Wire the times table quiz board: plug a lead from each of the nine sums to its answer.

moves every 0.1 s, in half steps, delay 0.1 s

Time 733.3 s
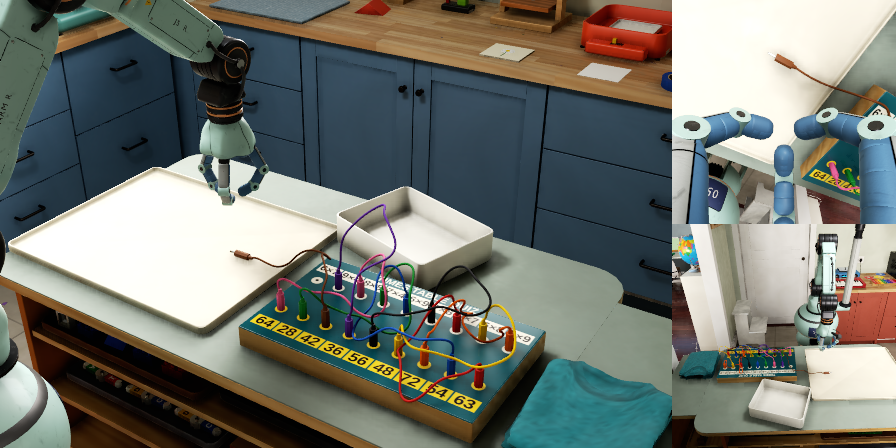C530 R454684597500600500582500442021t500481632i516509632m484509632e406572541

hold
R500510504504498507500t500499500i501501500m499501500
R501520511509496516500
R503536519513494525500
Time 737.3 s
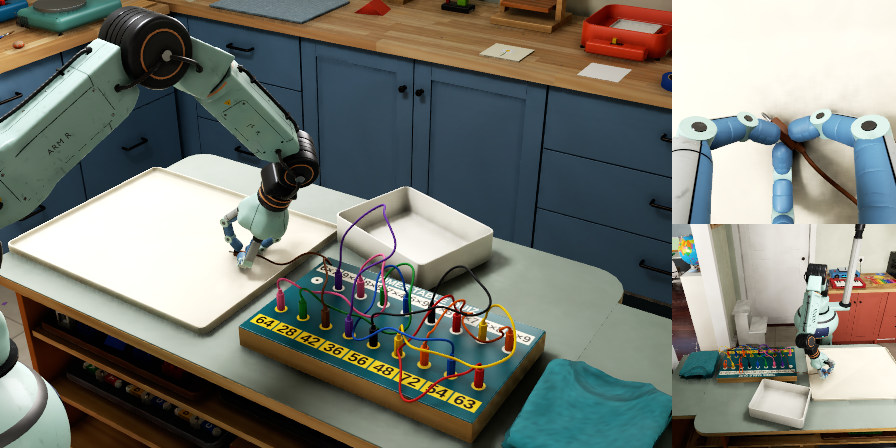C530 R454719606456587523577550460010t500488629i513505631m487506631e433602554

hold
Rt500501500i489496492m511496492
R500498500t500498502i490498493m510497493
R500494500t500497504i491499495m508498495
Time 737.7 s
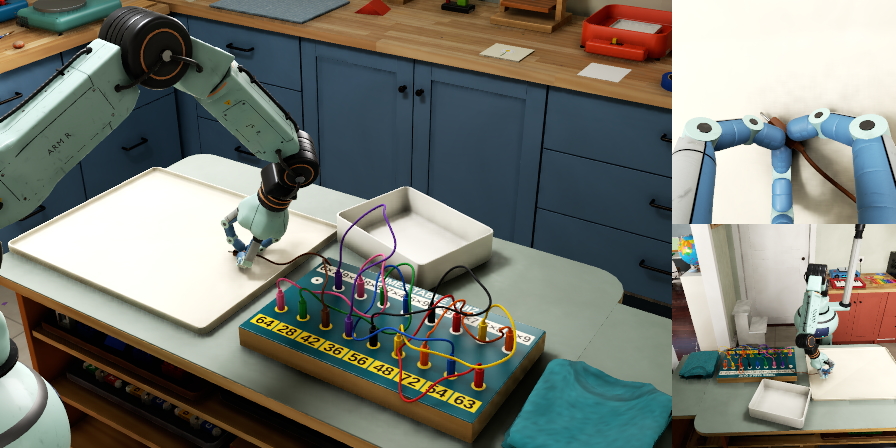C530 R454719606456587523577550460007t500492626i513504631m487505631e433602554

R500490500t500497504i492500495m508499495
R500486500
R500484500i493500496m507500496
R500482500t500499500i494501496m506500496
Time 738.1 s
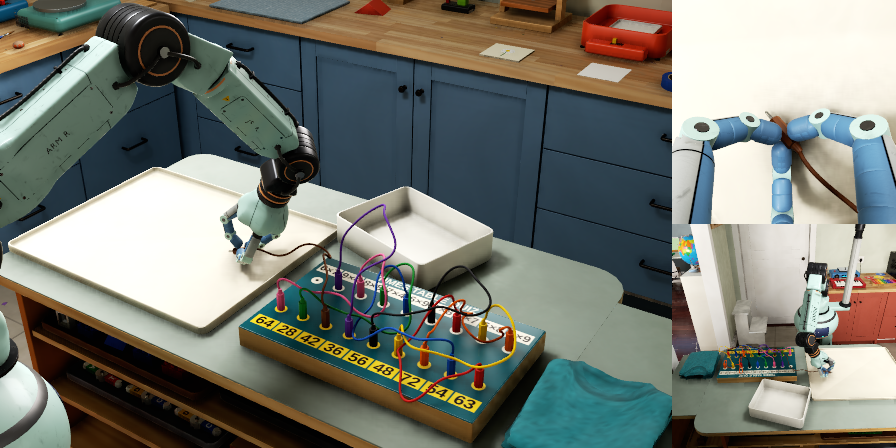C530 R454717606456587523577550460010t500489630i513505631m487505631e432601553

R500486500i495501497m505500497
R500492500i496500498m504500498
Ri495499497m505499497
Rt500502499i493498496m507498496
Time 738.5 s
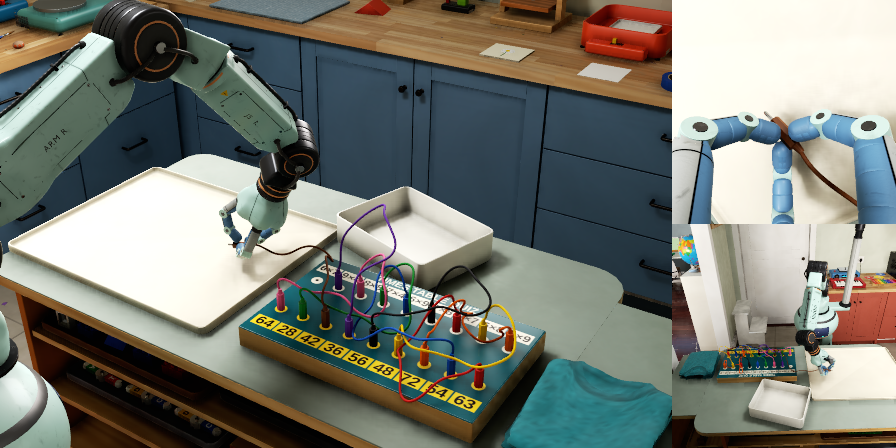C530 R454715606456587523577550460011t500488630i513506631m487506631e431599552

Ri493497495m507498495
hold
hold
Ri493499496m507498496
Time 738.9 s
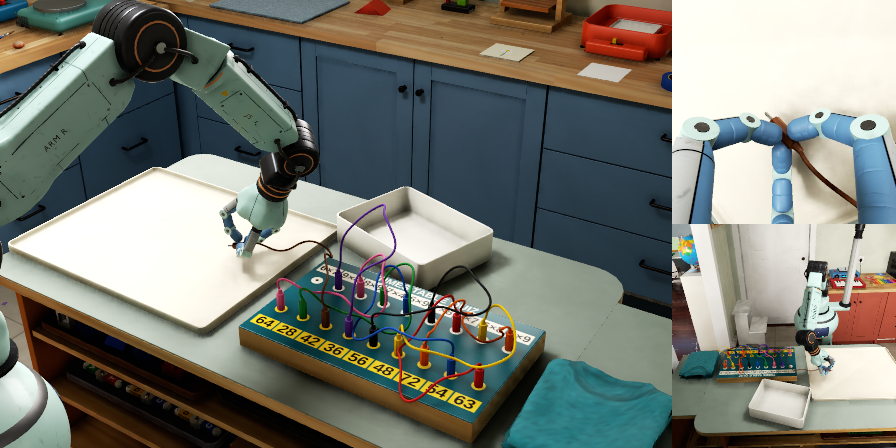C530 R454715606456587523577550460009t500489629i513505631m487505631e431599552

hold
R500498500i493500496m507499496
R500490500496502497500t500499500
R501480497489504492500
